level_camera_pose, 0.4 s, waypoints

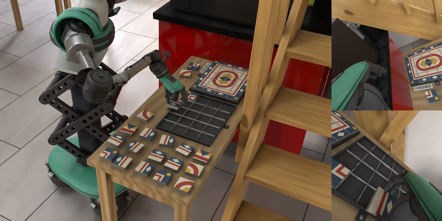R 50 1016 1439, 0 100 0, 88 0 -48, 51, tips 15 13 124, 23 79 125, 6 79 125, -10 42 57, -22 41 52. L 141 699 1894, 0 100 0, -99 0 15, 96, tips 15 12 123, 21 -106 124, 4 -106 125, -13 -107 122, -28 -104 102. Camera 1081, 0 60 80, 100 -1 0
R512754610500600500588500452051t500500500i500500500m500500500r500500500l500500500 L535675724500600500401500515096t500500500i500500500m500500500r500500500l500500500

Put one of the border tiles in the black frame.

R515756584500600499588500452035t502530494i499485497m499485496r500501500l501500500
